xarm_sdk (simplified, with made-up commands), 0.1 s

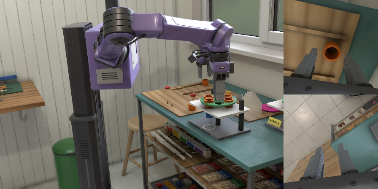R 455 -355 266, 0 0 -100, -6 100 0, 32. L 484 658 74, 0 0 -100, 87 49 0, 57. Base. Camera 324 -1486 634, -11 95 -30, 99 10 -7
right.set_servo_cartesian([454.9, -355.0, 266.0, -179.7, -0.1, -176.3])
right.set_gripper_position(288)
left.set_servo_cartesian([483.8, 658.5, 73.8, 179.9, 0.0, 119.6])
left.set_gripper_position(519)
base.move(0.0, 0.0, 0.0)

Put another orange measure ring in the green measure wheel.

right.set_servo_cartesian([454.9, -355.1, 265.9, -179.7, -0.1, -176.3])
left.set_servo_cartesian([486.1, 658.4, 68.6, 179.8, 0.0, 119.6])
